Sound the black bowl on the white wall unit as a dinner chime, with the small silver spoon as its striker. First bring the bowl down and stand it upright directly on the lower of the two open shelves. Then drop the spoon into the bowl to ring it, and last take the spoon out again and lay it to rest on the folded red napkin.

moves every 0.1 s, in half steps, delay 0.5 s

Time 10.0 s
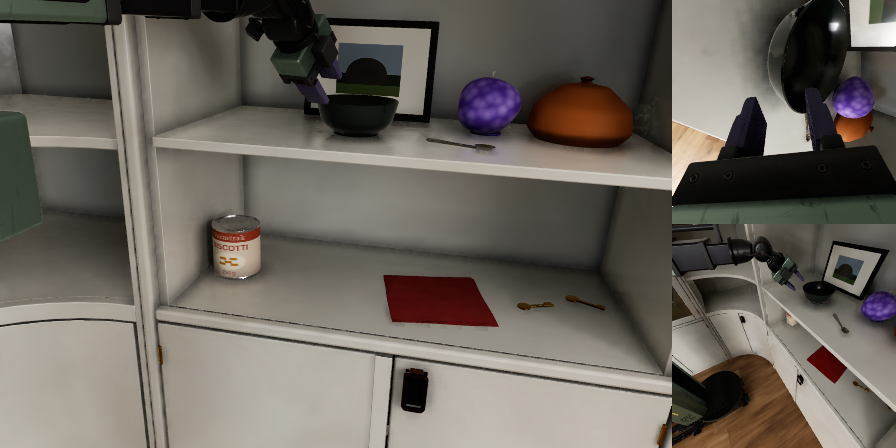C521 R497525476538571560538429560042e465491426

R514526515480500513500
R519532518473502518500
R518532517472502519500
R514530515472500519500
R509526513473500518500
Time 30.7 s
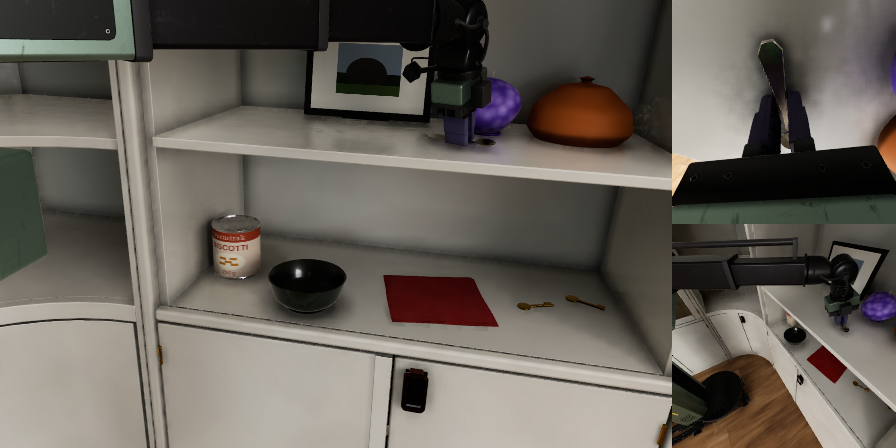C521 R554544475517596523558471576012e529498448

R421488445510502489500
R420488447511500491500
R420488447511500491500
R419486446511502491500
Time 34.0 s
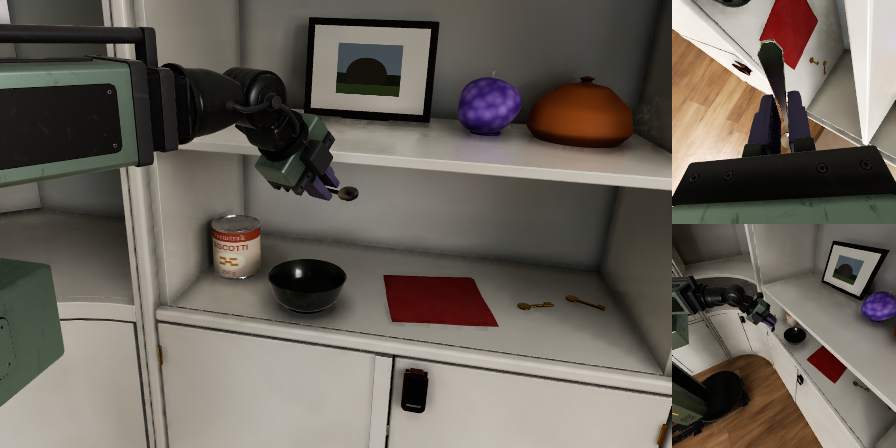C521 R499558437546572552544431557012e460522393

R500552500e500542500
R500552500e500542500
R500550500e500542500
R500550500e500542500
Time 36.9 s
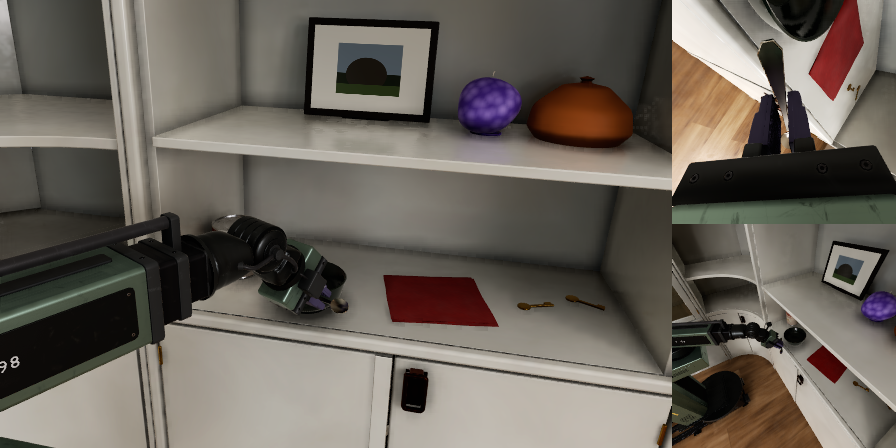C521 R497606448542570557542429556012e460571401

R490500550499496496500
R495500529499496498500
R499500513
hold
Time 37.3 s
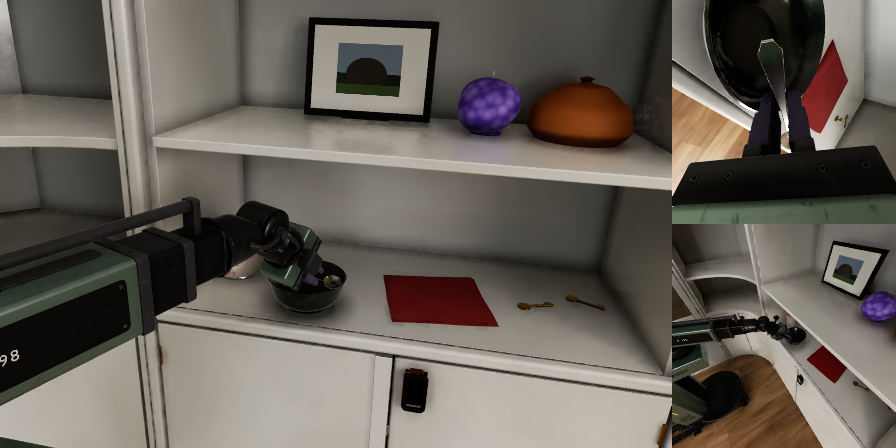C521 R493605468537569562539428558012e461572417

hold
R500500500
R500500500502500499540
R500500500502500499540
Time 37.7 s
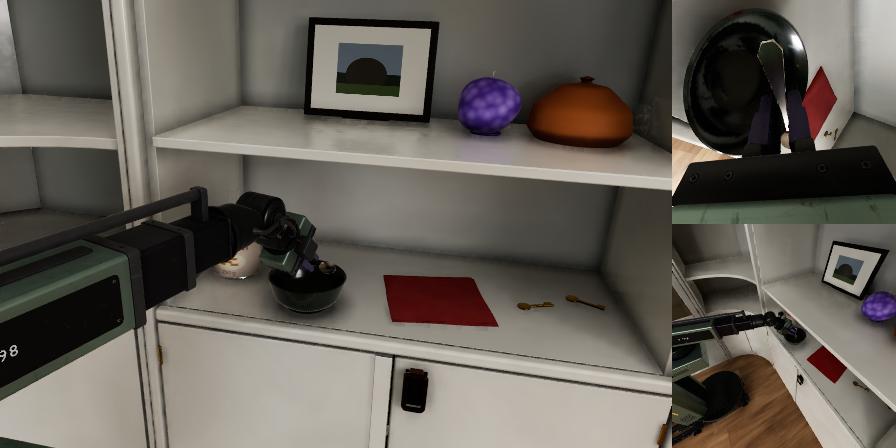C521 R491605479536569563534428560012e461572427

R500500500500500500540
R500500500500500500540
R500500500500500500540
R500500500500500500536
hold
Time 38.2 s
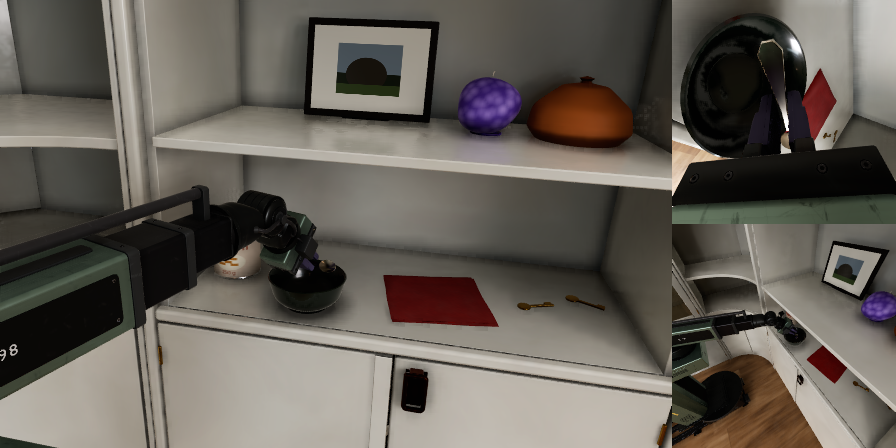C521 R491605480536569563534427560012e461572428

hold
hold
hold
hold
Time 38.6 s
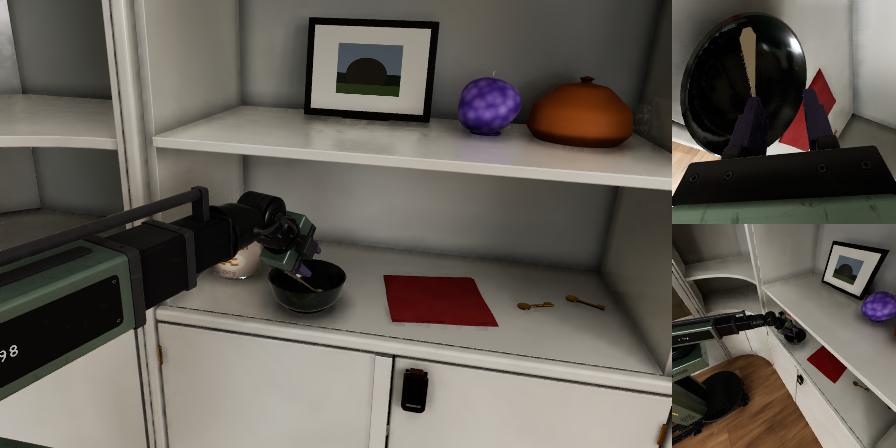C521 R491605480536569563534427560044e461572427

hold
R500504500496500505466
R498512501494502509500
R498520501489502517500
R498526501487502523500
R498528501484504527500
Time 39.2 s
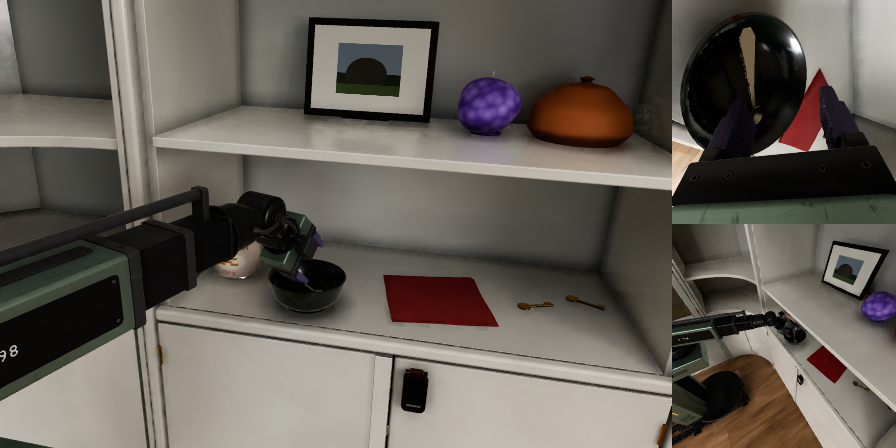C521 R491605480536569563534427559066e461572427

R498528501484504527500
R498524501484504527500
R498522501483504528500
R498520501482504526500
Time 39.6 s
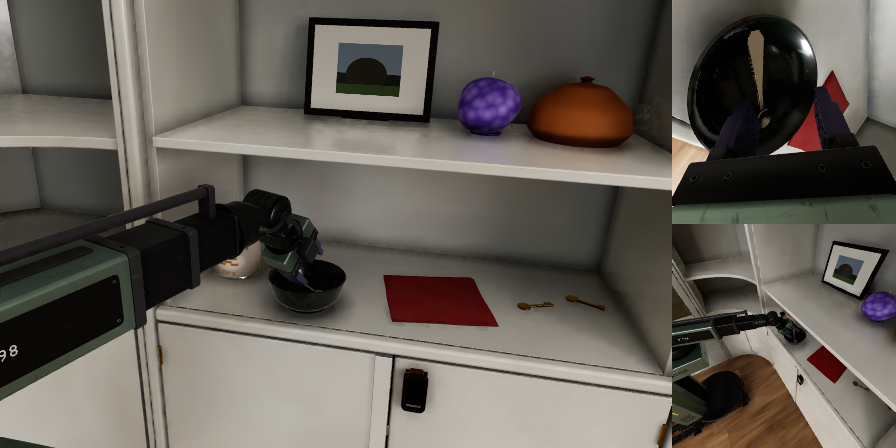C521 R490608480530576559542435563049e463572429

R499518503480502525500
R499514503480500520500
R501512502480498518468
R500508500484498513500
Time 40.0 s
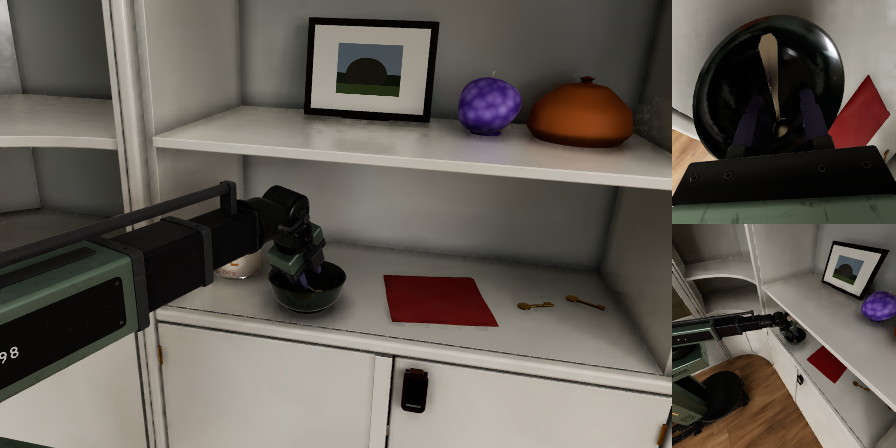C521 R490614480514587548556453568032e469572435

R500504500491498508500
R498502501
R501502502498500501500
hold
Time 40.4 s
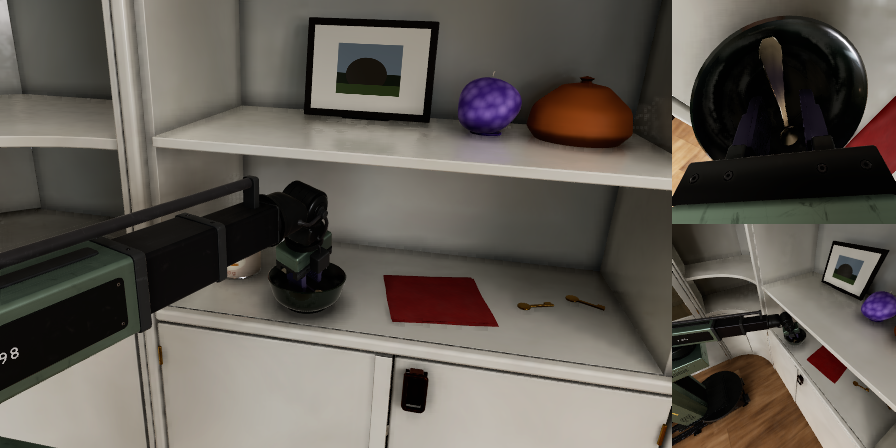C521 R490617481499594534563474573032e476572442

R500500500
hold
hold
R500498500504500495500
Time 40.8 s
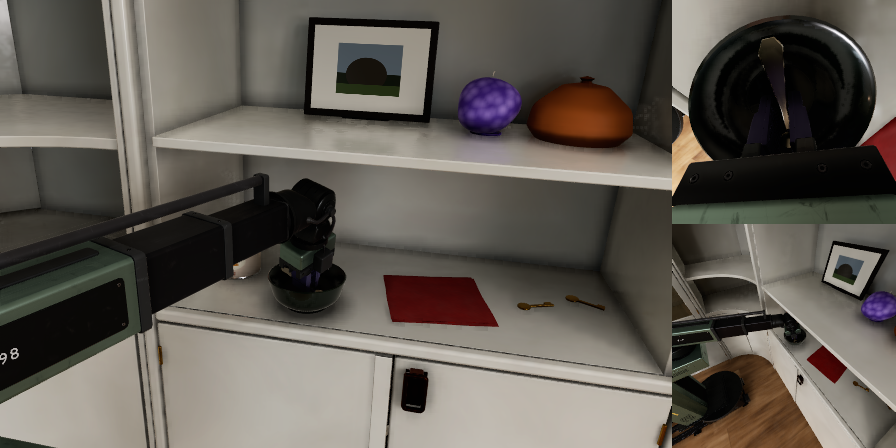C521 R490618481494596529563482575012e479572446

R502496499509502492500
R502490499517502486500
R503484498523504480500
R502480496523504477500
R502478499522504476500
R502476499522506471500
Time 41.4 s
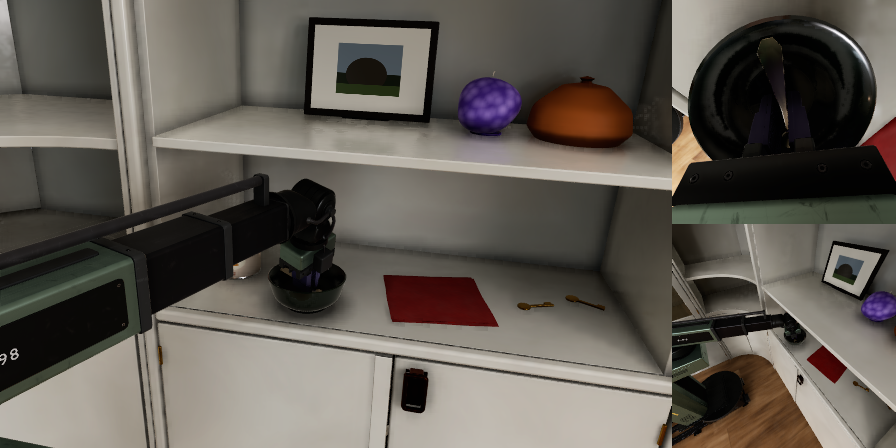C521 R490618481495595530563480575011e479572445

R502474499521506470500
R501470497520506468500
R504468499518508469500
R523470499517508475500
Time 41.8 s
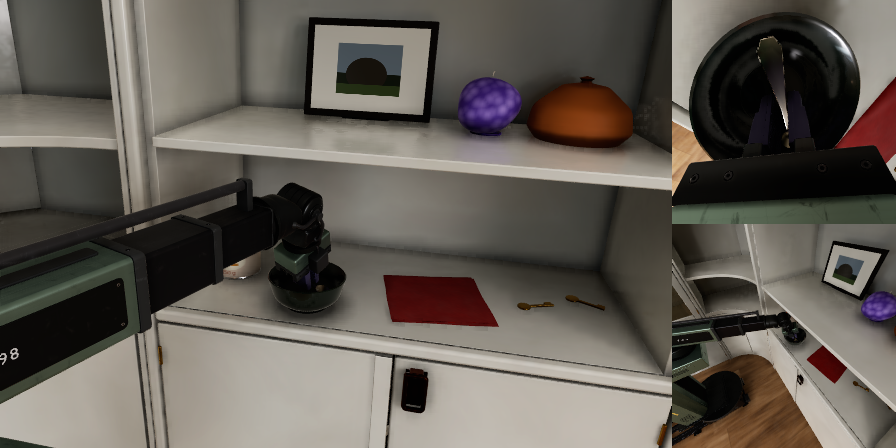C521 R490615480508590543561461569011e473572438

R548474500513506480500
R575482498508506487500
R595490500506506494500
R604496501502504496500
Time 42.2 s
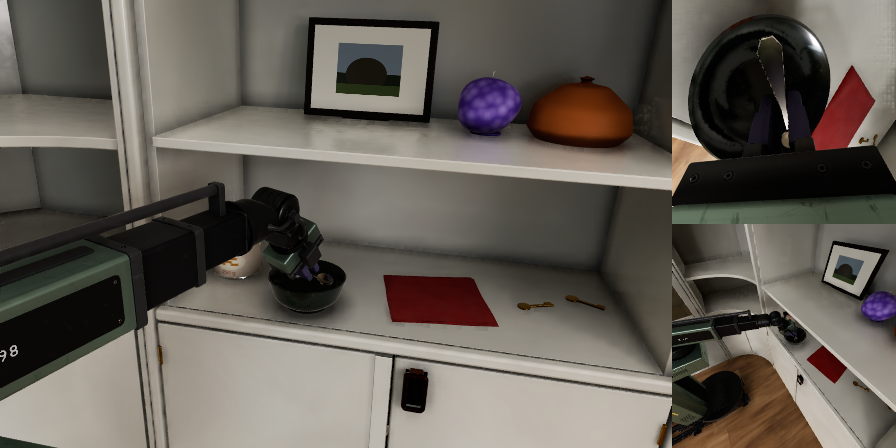C521 R491610480529578555553439559011e464571432

R605500500499506498500
R604508499494506502500
R603516500488506503500
R601520501484508505500
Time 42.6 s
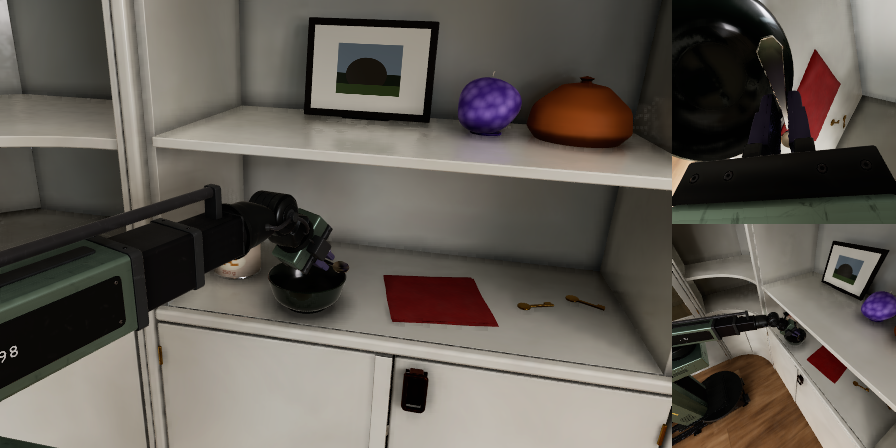C521 R501604480543567561545426550011e467571429

R595520500486508507500
R574516499487506506500
R548510500491502504500
R523504499
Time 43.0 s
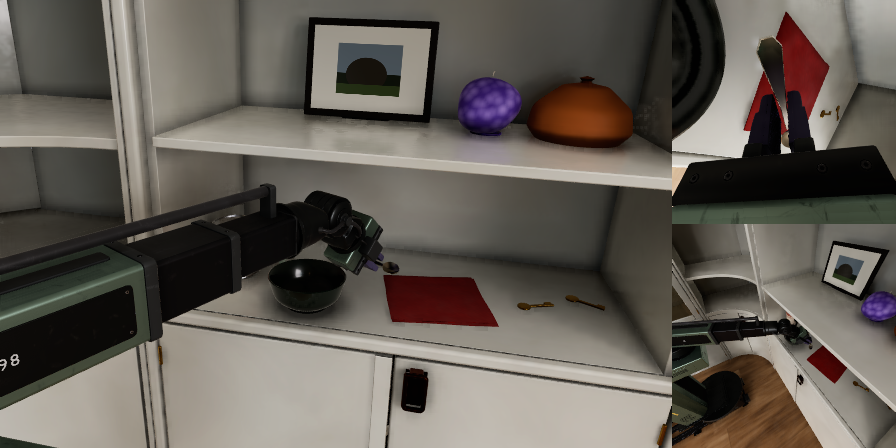C521 R524604480545567558547426549011e486571432

hold
hold
hold
hold
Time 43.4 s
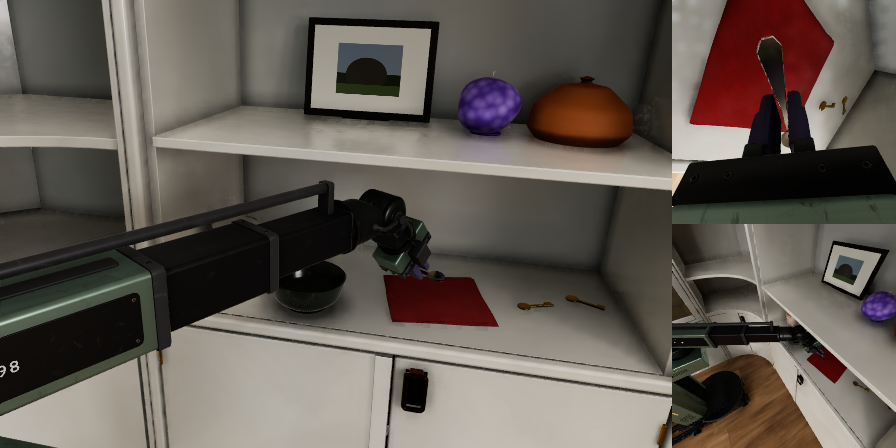C521 R544608480544576548553434554011e506571439

R500504500
R500516500e498516501
R500528500e498528501
R500528500e498528501
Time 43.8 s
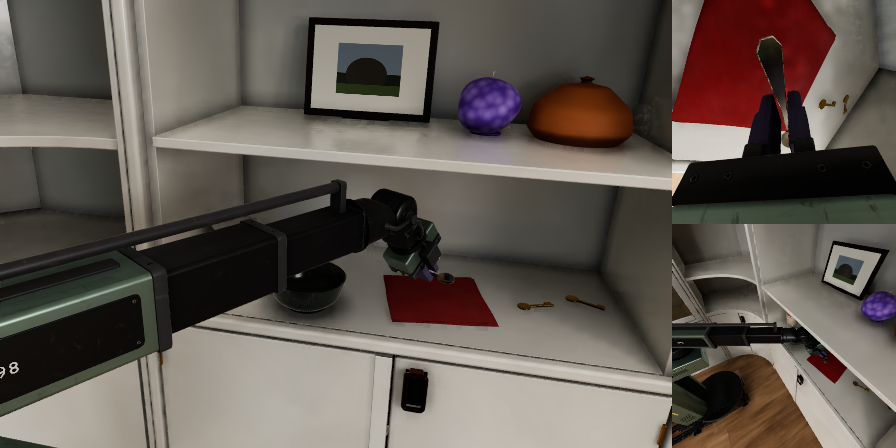C521 R547609480544577547553436555011e509571439

R500516500e498516501
hold
hold
R502506503495500503500
R507514507491500508500
